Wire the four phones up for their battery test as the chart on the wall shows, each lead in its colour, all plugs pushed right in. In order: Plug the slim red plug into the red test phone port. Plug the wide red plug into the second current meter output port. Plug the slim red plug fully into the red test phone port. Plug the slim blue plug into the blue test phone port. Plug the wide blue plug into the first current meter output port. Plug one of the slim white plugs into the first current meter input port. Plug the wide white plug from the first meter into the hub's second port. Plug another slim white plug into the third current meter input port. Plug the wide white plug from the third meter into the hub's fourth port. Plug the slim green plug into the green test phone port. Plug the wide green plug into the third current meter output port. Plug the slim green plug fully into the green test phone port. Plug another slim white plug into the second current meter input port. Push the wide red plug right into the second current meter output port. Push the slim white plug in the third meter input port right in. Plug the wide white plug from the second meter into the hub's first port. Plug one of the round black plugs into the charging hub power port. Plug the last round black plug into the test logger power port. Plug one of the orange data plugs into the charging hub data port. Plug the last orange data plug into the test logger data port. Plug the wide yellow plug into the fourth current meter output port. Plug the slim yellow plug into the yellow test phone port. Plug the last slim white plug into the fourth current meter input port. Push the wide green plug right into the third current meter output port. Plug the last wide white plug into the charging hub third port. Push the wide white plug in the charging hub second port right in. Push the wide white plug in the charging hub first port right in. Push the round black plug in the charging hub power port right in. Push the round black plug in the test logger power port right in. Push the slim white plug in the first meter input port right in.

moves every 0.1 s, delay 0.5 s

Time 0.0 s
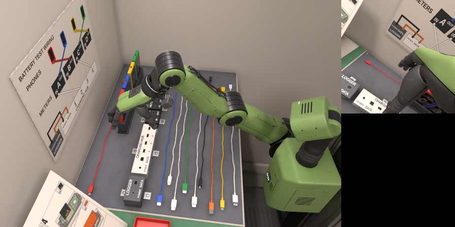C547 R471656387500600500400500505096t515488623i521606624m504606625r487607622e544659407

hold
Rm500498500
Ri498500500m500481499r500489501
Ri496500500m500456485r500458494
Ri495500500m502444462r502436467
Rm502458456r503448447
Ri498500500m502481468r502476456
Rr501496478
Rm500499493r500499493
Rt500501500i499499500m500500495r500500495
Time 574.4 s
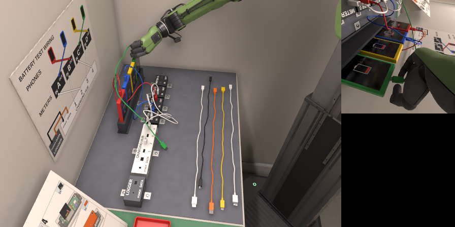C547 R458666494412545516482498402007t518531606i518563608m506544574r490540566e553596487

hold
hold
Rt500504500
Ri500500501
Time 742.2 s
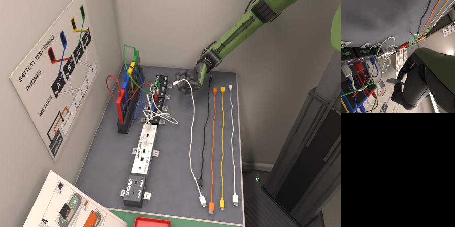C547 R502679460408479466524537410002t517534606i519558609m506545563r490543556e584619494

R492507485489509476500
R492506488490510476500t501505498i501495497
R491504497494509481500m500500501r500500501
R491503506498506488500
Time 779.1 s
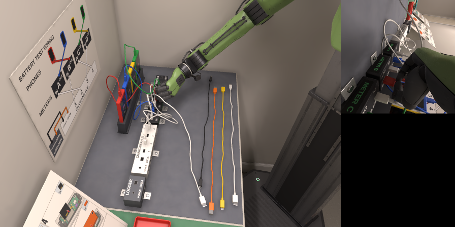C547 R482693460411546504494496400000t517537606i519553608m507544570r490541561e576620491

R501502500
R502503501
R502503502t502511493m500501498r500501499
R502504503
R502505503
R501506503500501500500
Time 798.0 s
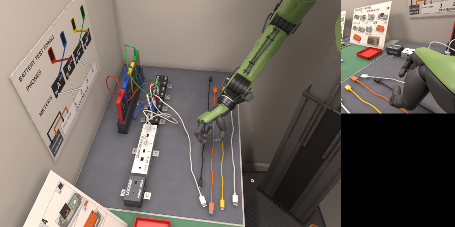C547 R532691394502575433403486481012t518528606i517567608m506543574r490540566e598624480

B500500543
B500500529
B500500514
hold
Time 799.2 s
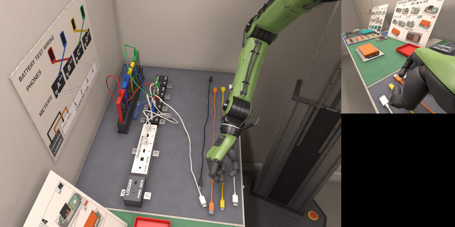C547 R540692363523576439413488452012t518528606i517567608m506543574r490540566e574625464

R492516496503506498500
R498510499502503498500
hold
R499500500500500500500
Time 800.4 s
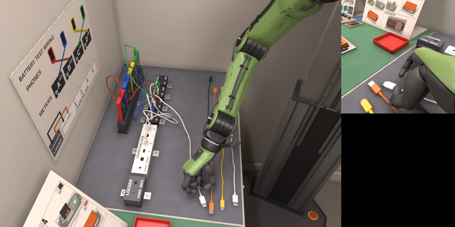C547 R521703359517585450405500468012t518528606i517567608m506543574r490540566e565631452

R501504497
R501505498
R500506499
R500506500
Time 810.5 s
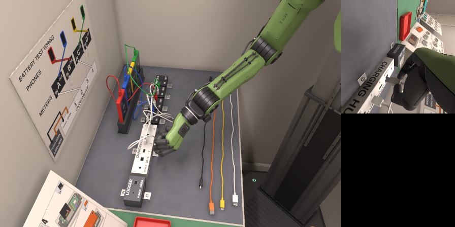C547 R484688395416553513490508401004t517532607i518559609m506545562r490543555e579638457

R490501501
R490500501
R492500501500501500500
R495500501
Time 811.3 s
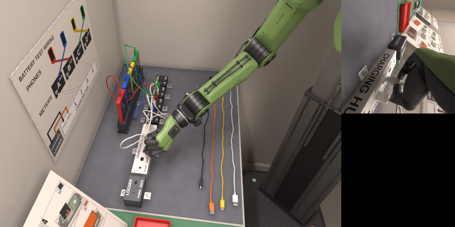C547 R476692396415551512487502401004t518532607i518558609m506545562r490543555e573638455

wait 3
R498501501499499502500
R496502501499498503500
R497502501
R499502500500500501500
R499502500
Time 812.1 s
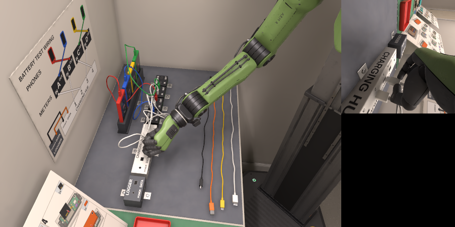C547 R475692396415551512487502401004t518532607i518558609m506545562r490543555e573638455

R499501499
hold
R500501500
R502501501
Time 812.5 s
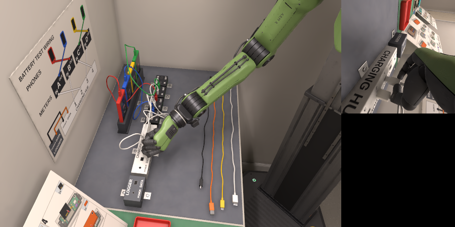C547 R474693397413549511488500401004t518532607i518558609m506545562r490543555e572638454

R503501501t501512494i503488493
Rt501511494
R500501501500500500500
Rt501512494i499486492
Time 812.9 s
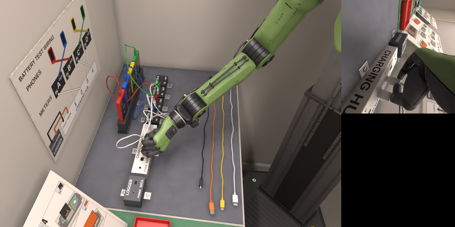C547 R473693396413549511488501401004t518532607i518558609m506545562r490543555e572638454

R499502502t502514493i499485491
Rt502516491i498483489
R500502501t503518489i499481487
R500501499t503517490i504482488
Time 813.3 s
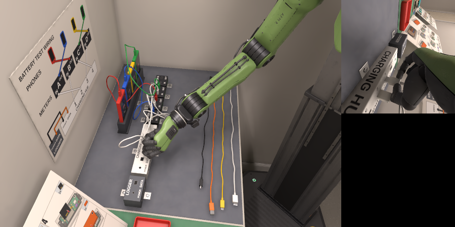C547 R474693396413548510488500401004t518533607i522559609m506545562r490543555e572638454

Rt503518489i504481486
R500502500t504520488i504479485
Rt504521487i505478484
hold
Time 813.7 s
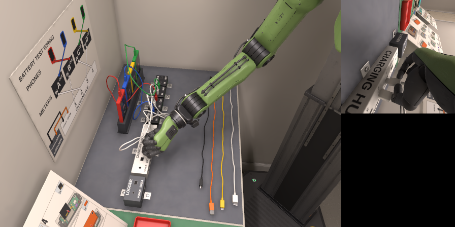C547 R474693397413549511488500401004t516533607i518559610m506545562r490543555e572638454

hold
R500500500499500500500
R500499500498501499500
R499498500497501498500
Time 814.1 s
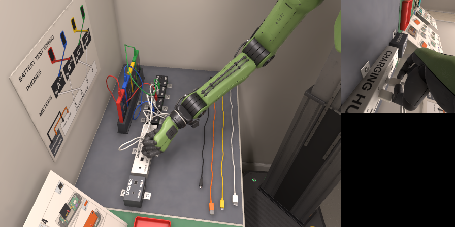C547 R474693397413548511488500401004t516533607i518559610m506545562r490543555e572638454

R499498499497501498500t504517490i504481487
R500498498497501499500t503513493i503485491m500500499r500501499
R500499497497501499500t502510495i502488493
Rm501500500
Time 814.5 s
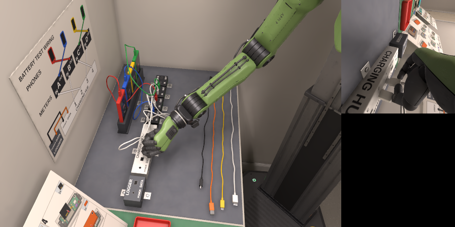C547 R474693397413549511488500401004t516533607i518559610m506545562r490543555e572638454

Rm500500501r500499501
hold
hold
hold
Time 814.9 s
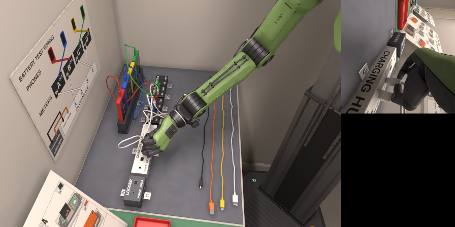C547 R474693396415551510486496401004t517533607i519559610m506545562r490543555e572638454

hold
hold
hold
R501499501
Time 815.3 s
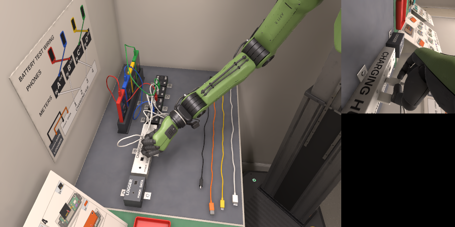C547 R474693396415552510485495401004t517533607i518559610m506545562r490543556e572638454

R502499501
R501500501500499501500
R500502500
R500502500
R501501500
R501501500
R500501500
hold
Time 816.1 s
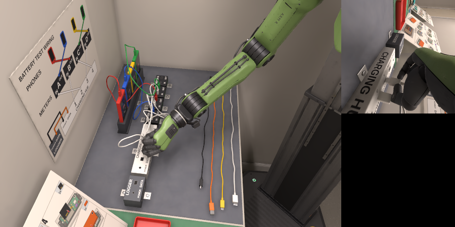C547 R474693396415551509486495401004t517533607i518559610m506545562r490543556e572638455

R500502500
hold
Rt501512494i503487492
Rt501514493i503485491
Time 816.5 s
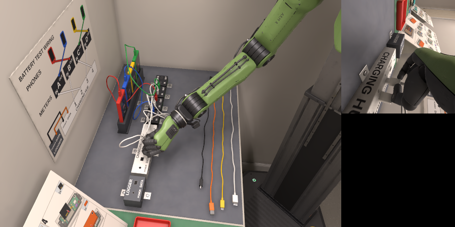C547 R474693396414551509486495401004t517533607i518559610m506545562r490543556e572638454

Rt501516491i503483489
Rt503518490i502481487
Rt503519489i502480486
R500501501t504521487i503478484
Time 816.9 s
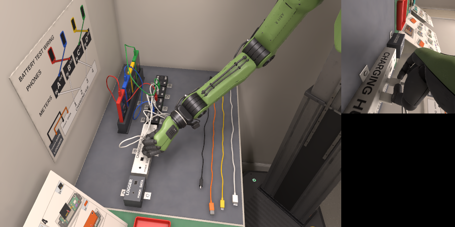C547 R474694396414551509486495401004t517533607i518559610m506545562r490543556e572638454

Rt504519489i504480486
Rt504520488i504479485
Rt504521487i505478484
Rt503519489i504480486
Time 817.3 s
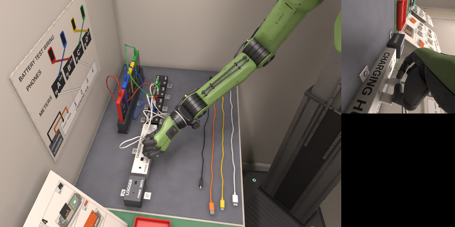C547 R474694396414551509486494401003t516533606i520559610m506545562r490543556e572638454

Rt504520488i505479485
Rt503521487i505478484
hold
R499501500
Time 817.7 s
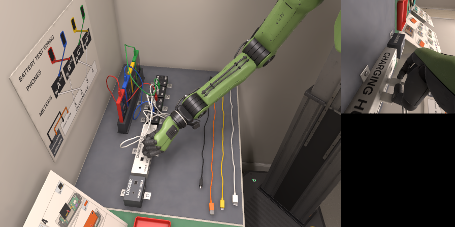C547 R475694396414551509486495401004t516533606i518559609m506545562r490543556e572638454

R498502500
hold
R499503501
R498503502
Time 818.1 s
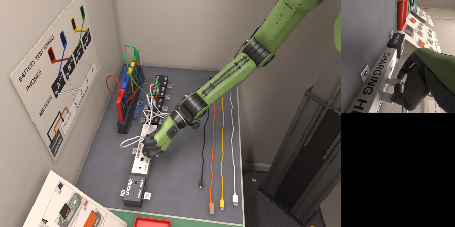C547 R475694396414551509486495401004t517533606i518559610m506545562r490543556e572638454

R498503502501500500500
R498504502
hold
hold
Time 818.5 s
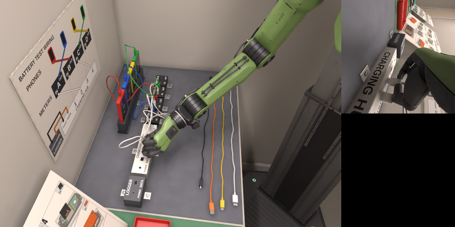C547 R474694396414551509486495401004t516533606i518559610m506545562r490543556e572638454

R500505502
R500505503
R500506504
hold
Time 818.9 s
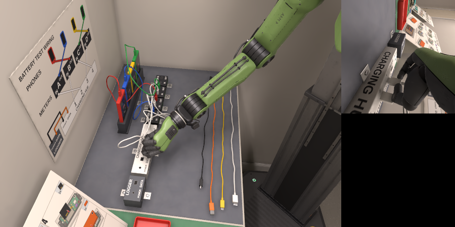C547 R474694396414550509486495401004t516533606i518559610m506545562r490543556e572638454

R500506504
R500507504
hold
hold
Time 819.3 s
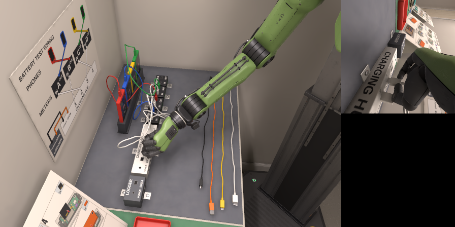C547 R474694396414550509486495401003t516534606i518559610m506545562r490543556e572638454

hold
R499507503
R500508504
R501508503
R501508504
R500508505
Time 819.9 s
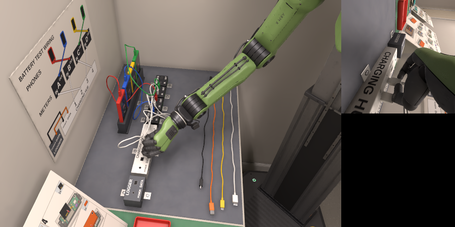C547 R474694396414550509487494401004t516534606i518559610m506545562r490543556e572638454

hold
R499509504
hold
R500509504
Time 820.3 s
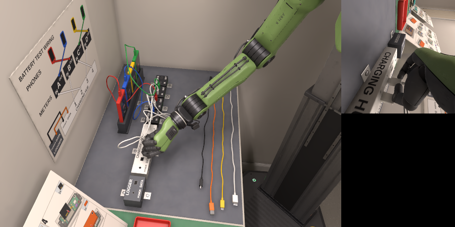C547 R474694396414550509487494401003t515534606i518559610m506545562r490543556e572639453

hold
R500509505
hold
Rt506520489
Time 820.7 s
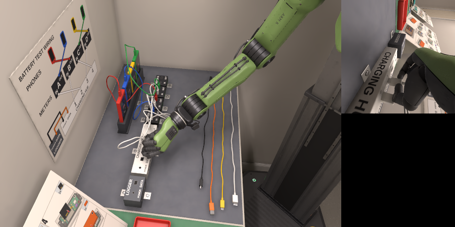C547 R474694396414550509487494401004t515534606i518560610m506545562r490543556e571639453

hold
hold
hold
hold
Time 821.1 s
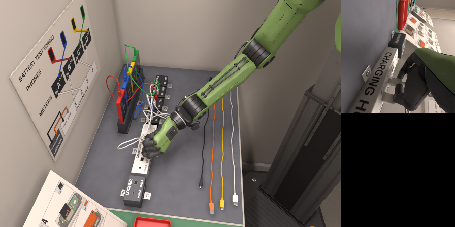C547 R474695396414550509486494401003t514534606i518560610m506545562r490543556e572639453

hold
hold
hold
R500507505
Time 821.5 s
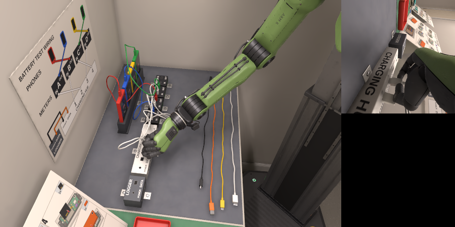C547 R474695396414550509486495401003t514534606i518560610m506545562r490543556e572639453

hold
R500507506
R500508506
R500508506
R500509506
hold
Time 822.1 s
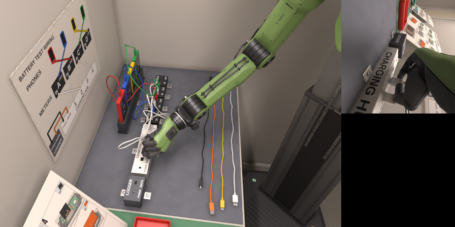C547 R474695396414550509486495401003t514535605i518560610m506545562r490543556e572639453

hold
hold
R500510506
Rt506518490
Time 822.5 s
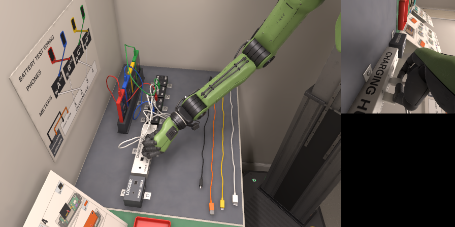C547 R474695396414550509487494401003t515535605i518560610m506545562r490543556e572639453

hold
hold
hold
hold
R497506504t504512494i503484490
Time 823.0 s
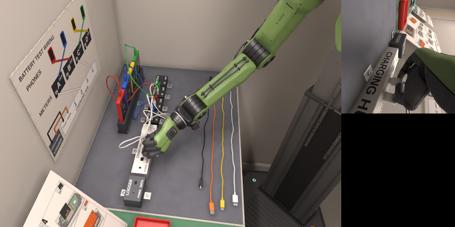C547 R474695397414550509487494401002t515535605i518560610m506545562r490543556e572639453

R495504503501501499500t501503499i501495498
R494502503501501499500t499499500i499501500
R494501502502501499500t499497501i498502500
R493498500503501499500t500496501i499503500
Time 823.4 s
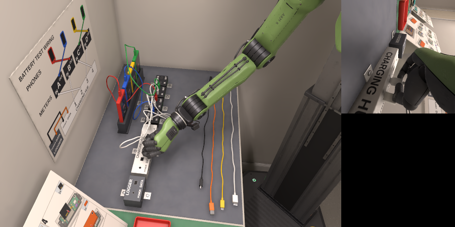C547 R474695397414550509487494401003t515535605i518560610m506545562r490543556e572639453

R494494499503501499500t500495502i500503499
R494492499503501499500t499494503
R495492499t498495502
R497495500t498496500
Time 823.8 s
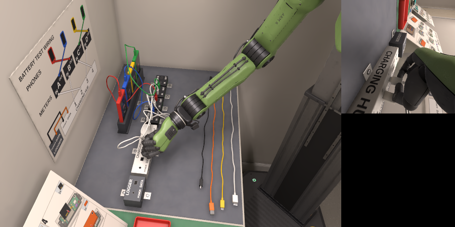C547 R473695397414551510486495401004t515535605i518562610m506545562r490543556e571639453

R499497500t497497500
Rt498498500
hold
Rt498499500
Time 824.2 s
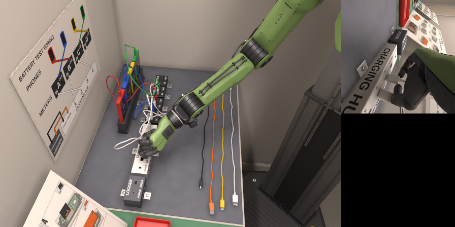C547 R471693397416552514484500401009t516530606i518565609m506545562r490543556e570638453

R503499499
R505498499500499500500t498500500
R505498499t499501501i499501500m500499503r500499502
R504499499t501502501i499500499m500499506r500498506
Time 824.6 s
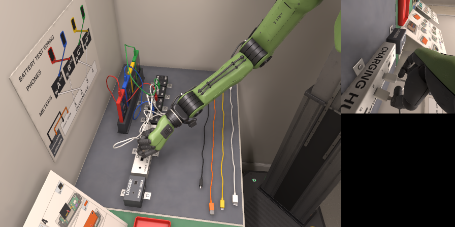C547 R471692397416552514484500401012t515528606i518565609m506545562r490543556e569638453

R503499499t503502501i500500499m500500507r500498508
Ri500499499m500500506r500498506
Rt502501500m500500505r500499504
Rt501500500m500499504r500500503
Rt501503500i501496500m500499503
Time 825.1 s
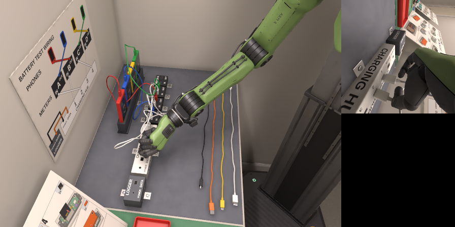C547 R472692396416552513484500401012t514528606i518565609m506545563r490543556e570638454

Rt501504500i501495500
Ri501495500m500500501
Rt500503500i500495500
Ri500495500
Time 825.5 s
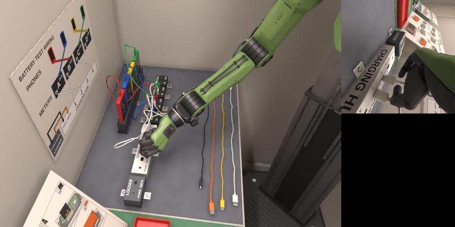C547 R473691396416552513485500401010t516530607i517565608m506544571r490540564e571638454

Rt500502500i500495500
Rt500502500i501495500
Rt500499499i500499499
Rt501503497i501495497m500500499r500500499
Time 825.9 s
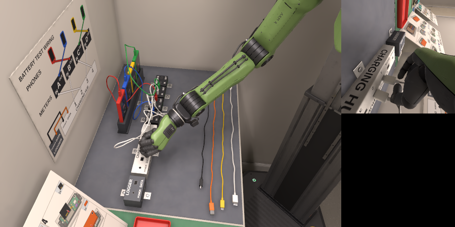C547 R473691396416552513485500401004t517533607i518561608m506543574r490540566e571638454

Rt501508495i502491495m500500497r500500497
Rt501512494i502489494
Rt501510495m500500497r500500497
Rt501510495i501490494m500500497r500500497
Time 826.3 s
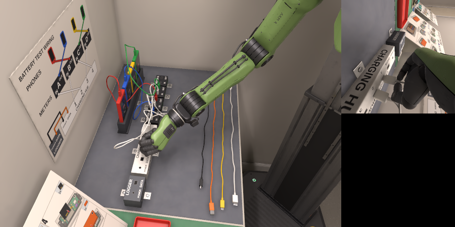C547 R473691396416552513485500401000t517535607i519556609m506543574r490540566e571638454

Rm500500497
Rt501510495m500500497r500500497
Rt502510495i502490494m500500497r500501497
hold
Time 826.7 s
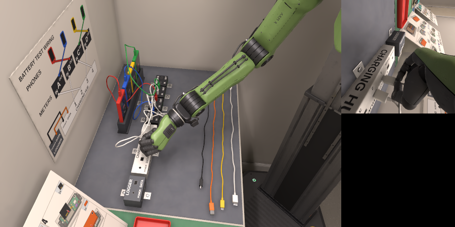C547 R473691396416552513485500401000t518537605i520553607m506543571r490541564e571638454

Rm500500497r500501497
R500502501
R500504501
R500505501t501510495i501489493m500501498r500501499
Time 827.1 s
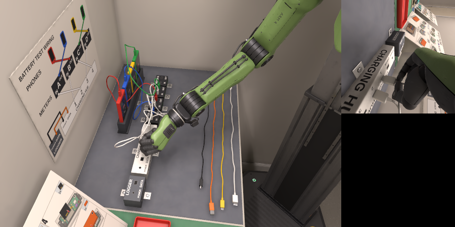C547 R473691396416552513485500401000t517537605i519553608m507543568r490541561e571638454

R501506502
R501507503
R501508504
R501509505
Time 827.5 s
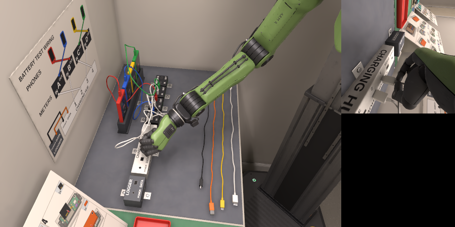C547 R473691396415552513485499401000t517538606i520553608m507544565r490542557e571638454

R501510505
R501511505
R501512506
R501512507
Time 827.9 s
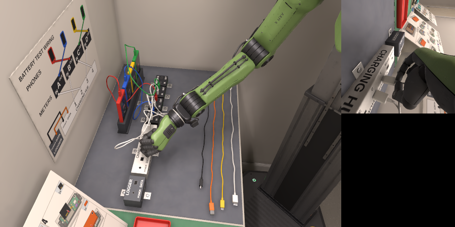C547 R473691396415551512485499401000t517538606i520553608m507544563r490543556e571638454

R501511506
hold
hold
hold
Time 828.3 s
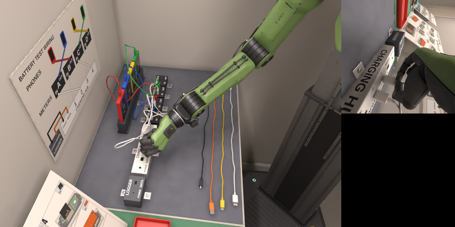C547 R473692396415551512485498401000t517538606i520553608m507544563r490543556e571638453

hold
R500506504
R500503503t501505497i500493495m500500503r500499503
R499501503t500499499i499501498m500499509r500497506
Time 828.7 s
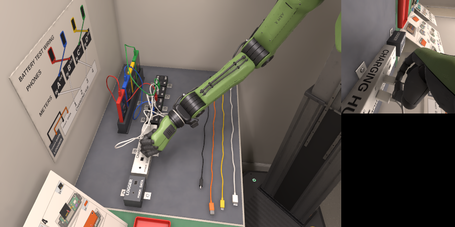C547 R473693396415551512485498401000t517538606i520554608m507544563r490543556e571638454

R500498502t500496500i498506499m500500508r500499506
R503497500t500495501i498507500m500500506r500499506
R506496499500499500500i498506501r500500505
R510497498i499503500m500500502
R511498498500499499500i500501500m500500502
